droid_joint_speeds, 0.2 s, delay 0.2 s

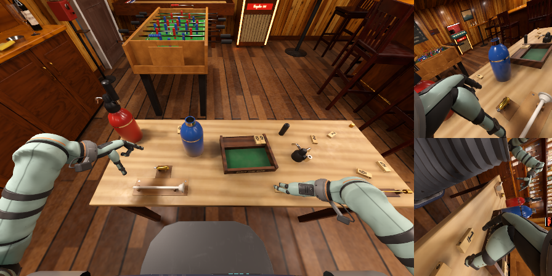R joints -21 53 6 130 96 -66 -61, 302 -302 42, 41 -3 -91, 9 100 0, 42, tips 12 2 104, 13 76 105, 5 37 62. L joints 2 46 12 133 100 -96 50, 364 256 153, -13 -40 -91, -96 29 0, 61, tips 13 11 103, 13 -89 104, 5 -37 62. Torso joints 244. Base. Head 0 46. Camera 135 0 581, 60 0 -80, 0 -100 0

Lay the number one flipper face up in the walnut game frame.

[0.04, -0.09, -0.12, -0.16, -0.03, 0.03, -0.21, 0.48, 0.000, 0.000, 0.000, 0.000, 0.000, 0.000, 0.000, 0.000, 0.000, 0.00, 0.00, 0.00, 0.00, 0.00, 0.00, 0.00, 0.25, 0.000, 0.000, 0.000, 0.000, 0.000, 0.000, 0.000, 0.000, 0.000, 0.000, 0.000, 0.000, 0.00, 0.00, 0.00]
